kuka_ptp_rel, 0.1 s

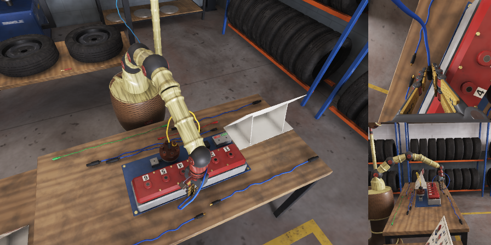R joints -2 50 15 53 -6 60 -106, 827 8 111, 5 -8 -100, -93 -36 -1, 14. Torso joints 218. Base. Camera 1163 -217 1059, -59 30 -75, 44 90 1

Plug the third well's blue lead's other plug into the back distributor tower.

PTP_REL {A1 -0.28, A2 -0.75, A3 0.18, A4 0.57, A5 -1.22, A6 0.67, A7 6.34}
GRIP(0.3)
